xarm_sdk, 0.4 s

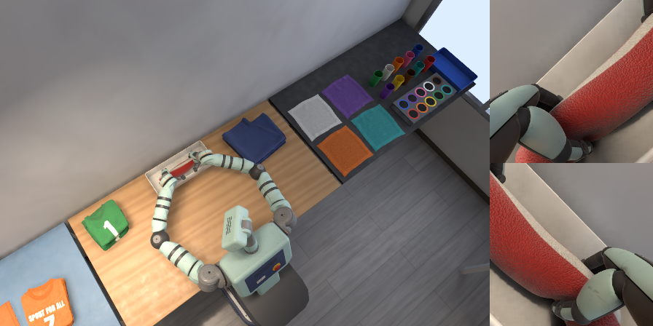R 743 -76 805, -2 10 -99, 100 6 -2, 19, tips 13 23 105, 18 55 106, 3 55 106. L 743 90 808, -2 -10 -99, -100 5 2, 23, tips 12 -20 105, 18 -56 105, 3 -56 105. Base. Camera -7 260 2662, 28 -28 -92, -61 -79 5
right.set_servo_cartesian([742.9, -75.7, 805.2, -178.9, -5.7, 93.3])
right.set_gripper_position(199)
right.move_thumb(13.2, 23.5, 104.7)
right.move_index(18.1, 54.8, 105.5)
right.move_middle(3.3, 55.0, 105.7)
left.set_servo_cartesian([743.4, 90.0, 807.7, 179.1, -5.8, -92.7])
left.set_gripper_position(242)
left.move_thumb(12.4, -20.4, 104.8)
left.move_index(18.1, -55.7, 105.0)
left.move_middle(3.4, -56.2, 105.0)
base.move(0.0, 0.0, 0.0)

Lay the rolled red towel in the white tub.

right.set_servo_cartesian([743.1, -75.7, 803.7, -178.7, -5.8, 93.2])
right.set_gripper_position(215)
right.move_thumb(12.2, 21.8, 104.3)
right.move_index(18.1, 56.8, 105.5)
right.move_middle(3.3, 57.0, 105.7)
left.set_servo_cartesian([743.6, 89.5, 806.4, 178.8, -5.5, -92.9])
left.set_gripper_position(261)
left.move_thumb(12.4, -19.4, 104.8)
left.move_index(18.1, -58.6, 106.0)
left.move_middle(3.4, -59.2, 106.0)
base.move(0.3, -0.1, 0.0)
